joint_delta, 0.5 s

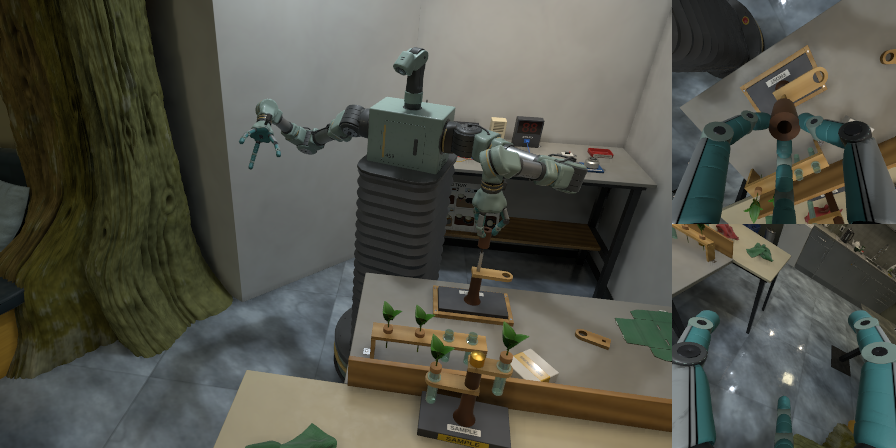R joints -38 46 82 122 -101 94 -141, 287 -505 354, 83 33 -45, 34 -94 -6, 142, tips 0 -82 147, 71 41 147, -71 41 147. L joints 86 70 -69 120 -135 144 103, 356 369 301, -12 3 -99, -29 95 6, 26, tips 0 25 146, 21 -11 146, -13 -7 146. Torso joints 454. Base. Camera 1703 518 1058, -78 -38 -50, -45 90 2

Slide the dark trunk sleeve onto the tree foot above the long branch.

L474498506503500476516485t501487495i488510494m506505497 B500500500
